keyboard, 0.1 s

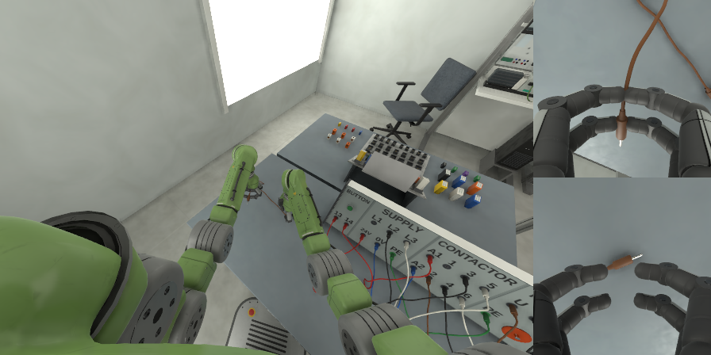R 101 760 409, 0 100 0, 29 0 -96, 25, tips 18 -21 130, 18 20 130, -18 20 130, -18 -20 131. L -79 697 472, 0 100 0, 99 0 -12, 0, tips 18 8 129, 18 -5 128, -18 -11 130, -18 12 130. Base. Head 14 50. Camera 1660, 0 77 64, 100 0 0

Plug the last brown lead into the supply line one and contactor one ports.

R> f2 w2 q9
